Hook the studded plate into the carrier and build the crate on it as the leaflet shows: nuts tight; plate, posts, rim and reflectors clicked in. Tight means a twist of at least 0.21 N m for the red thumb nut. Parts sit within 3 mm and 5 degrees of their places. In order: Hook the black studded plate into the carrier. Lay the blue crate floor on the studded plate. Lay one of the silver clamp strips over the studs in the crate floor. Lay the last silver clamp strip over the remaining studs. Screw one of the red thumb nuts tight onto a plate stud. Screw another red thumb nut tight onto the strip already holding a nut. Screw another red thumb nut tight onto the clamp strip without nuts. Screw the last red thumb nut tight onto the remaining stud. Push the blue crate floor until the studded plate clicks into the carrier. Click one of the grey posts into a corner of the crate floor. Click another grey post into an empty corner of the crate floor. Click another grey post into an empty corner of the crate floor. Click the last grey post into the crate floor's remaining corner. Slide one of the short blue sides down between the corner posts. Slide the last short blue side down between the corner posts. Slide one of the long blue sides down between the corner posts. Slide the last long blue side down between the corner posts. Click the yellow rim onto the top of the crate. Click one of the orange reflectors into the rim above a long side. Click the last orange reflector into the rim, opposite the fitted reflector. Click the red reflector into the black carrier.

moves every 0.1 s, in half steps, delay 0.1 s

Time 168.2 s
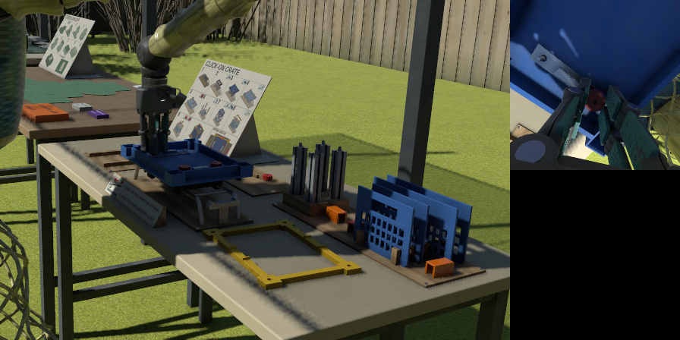C515 R438605681499600501441500419023e501492594

R497498501500498500508
hold
hold
R498500499500494500500
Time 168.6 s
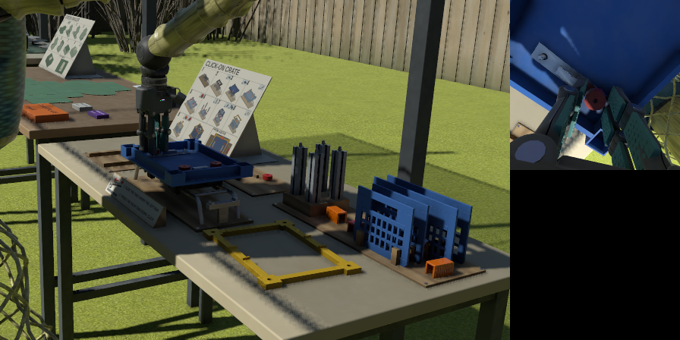C515 R438605682499600501442500419031e501491594

R500500500500458500500e500498500
R500500500500420500500
R500500500500404500500e496490505
R497498501500400500500e497494503
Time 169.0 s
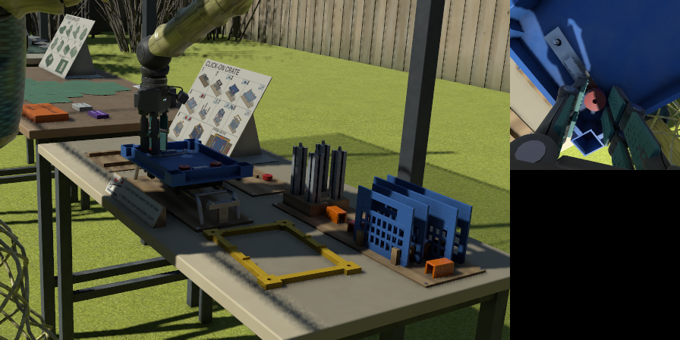C515 R438605682499600501479501402031e501490595

R498500499500402500500e496492505
R500500500500402500500e499490502
R502498501498400499500e499490504
R500500500498400499500
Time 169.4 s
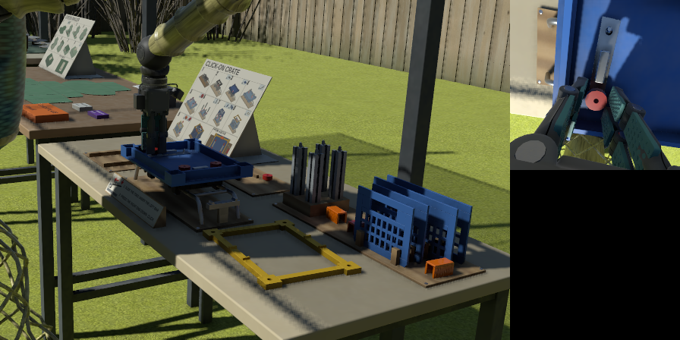C515 R438605682499600501551502414031e500488595

R500500500500402500500e496492505
R499498502500402500500e501496498
R500500500500400500500
R500500500500400500500e495490507
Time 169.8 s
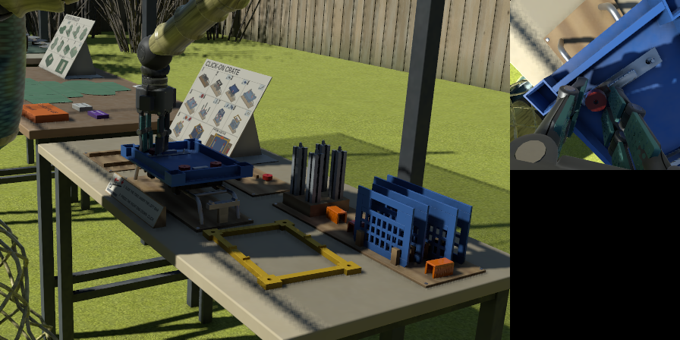C515 R438605682498600501596502473031e500486596

R498500499500402500500e496496505
R500500500500400500500e499496502
R500498500500400500500e499494502
R500500500500402500500e495492507
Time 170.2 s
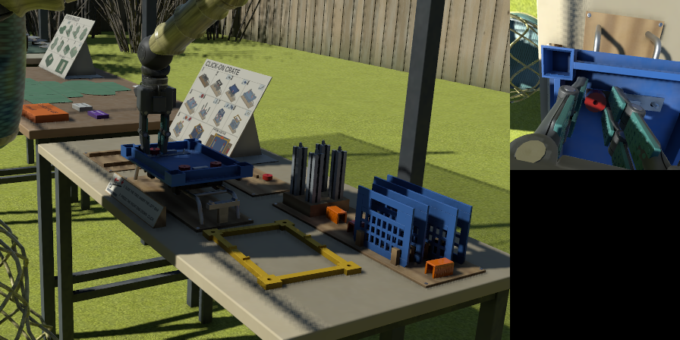C515 R438605682498600501589502546031e499485597

R500500500501402498500e496492505
R500498500501400498500e496492505
R500500500500400500500e495496507
R499500502500402500500e499498502
